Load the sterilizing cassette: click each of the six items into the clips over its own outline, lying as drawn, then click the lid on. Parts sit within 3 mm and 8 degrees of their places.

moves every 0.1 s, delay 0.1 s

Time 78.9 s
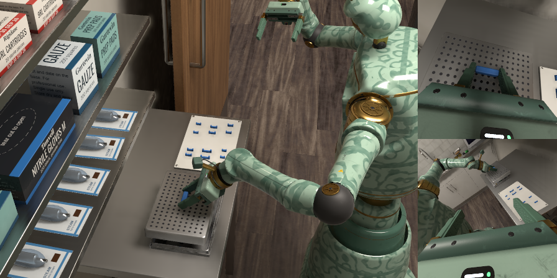C539 R554718640469547418414522546110e601754711 L486780526429570513518500598049e572725467

L501500500
L501499500
hold
hold
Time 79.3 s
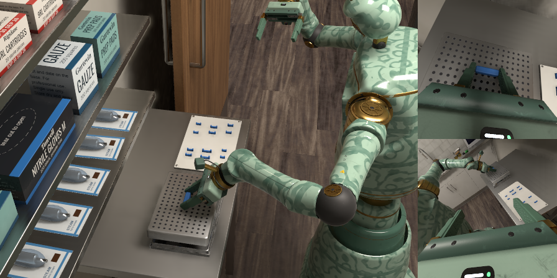C539 R554718640469547418414522546110e601754711 L486780526430570513518500598049e573725467

hold
hold
L500506500498500499500
L500512501497500498500
L502510500498500499500
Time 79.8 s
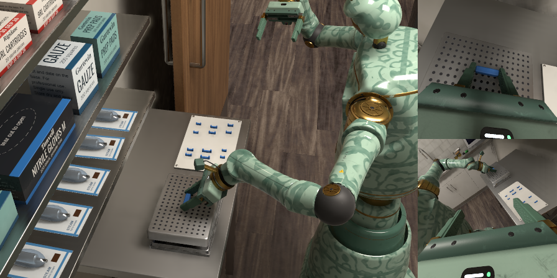C539 R554718640468547418414522546110e601754711 L486782526430571511518502598049e573725467

L504505497
L504503496
L503504496501500502500
L502504498502501503500
